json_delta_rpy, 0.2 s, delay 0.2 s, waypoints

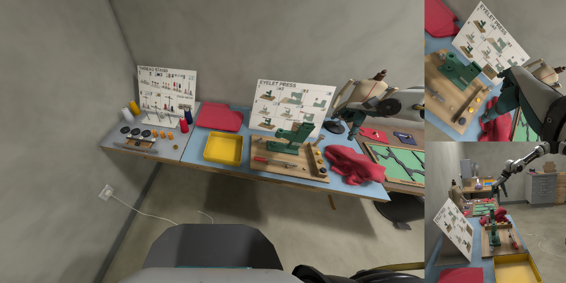R 503 -515 269, 0 0 -100, 100 0 0, 72, tips 15 -12 123, 15 106 124, 6 44 75, -10 40 67, -21 39 60. Base. Head 1 48. Camera 85 -2 663, 65 1 -76, 1 -100 0

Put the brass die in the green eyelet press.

{"arm": {"position": {"x": -0.8, "y": -0.7, "z": -0.1}, "rotation": {"roll": 0.1, "pitch": -0.2, "yaw": 0.0}, "grip": 0.74, "thumb": {"thumb_x": -0.2, "thumb_y": 0.3, "thumb_z": 0.1}, "index": {"index_x": 0.2, "index_y": 0.1, "index_z": 0.4}, "middle": {"middle_x": -0.1, "middle_y": -0.9, "middle_z": 0.5}, "ring": {"ring_x": -0.1, "ring_y": 0.0, "ring_z": 0.2}, "little": {"little_x": 0.3, "little_y": -0.1, "little_z": -0.1}}, "base": {"forward": -0.2, "left": 30.3, "turn_left": 4.9}}
